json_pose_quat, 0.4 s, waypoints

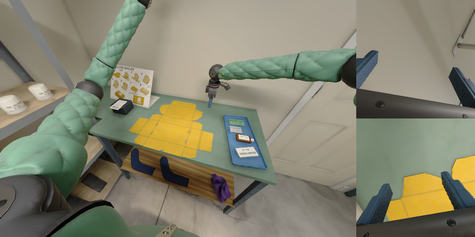R 873 19 975, 0 0 -100, -100 0 0, 76. L 958 329 1633, 66 -36 66, -70 -62 36, 110. Base. Head 17 41. Camera 147 29 1444, 71 22 -67, 29 -96 0
{"right": {"position": [0.873, 0.019, 0.975], "rotation": [0.000, 0.707, -0.708, 0.000], "gripper": 0.076}, "left": {"position": [0.958, 0.329, 1.633], "rotation": [0.436, 0.413, 0.000, 0.800], "gripper": 0.110}, "base": [0.000, 0.000, 0.000], "head": [0.299, 0.721]}

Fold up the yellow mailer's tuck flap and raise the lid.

{"right": {"position": [0.872, 0.019, 0.975]}, "left": {"position": [0.959, 0.196, 1.580], "rotation": [0.300, 0.535, -0.154, 0.775]}}
